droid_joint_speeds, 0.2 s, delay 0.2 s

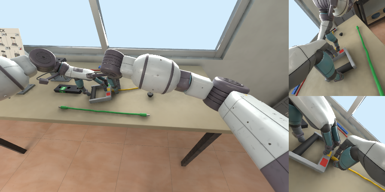R joints 107 17 -75 103 40 -88 66, 742 151 21, 1 0 -100, 97 22 1, 11, tips 21 41 154, 30 76 155, 5 69 156. L joints 107 66 -75 102 119 -55 -55, 717 258 35, 8 -19 -98, -23 95 -20, 78, tips 21 -8 153, 29 -107 155, 6 -107 154. Torso joints 289. Base. Camera 252 -3 442, 71 -2 -70, -3 -100 0

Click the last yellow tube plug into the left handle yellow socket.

[0.00, -0.01, 0.00, 0.01, 0.00, -0.01, 0.01, 1.00, 0.016, 0.086, -0.076, 0.000, -0.057, -0.041, 0.005, -0.028, -0.020, 0.00, 0.00, 0.00, 0.00, 0.00, 0.00, -0.01, 0.35, 0.000, 0.000, 0.000, 0.000, 0.000, 0.000, -0.005, -0.008, 0.003, 0.000, 0.000, 0.000, 0.00]
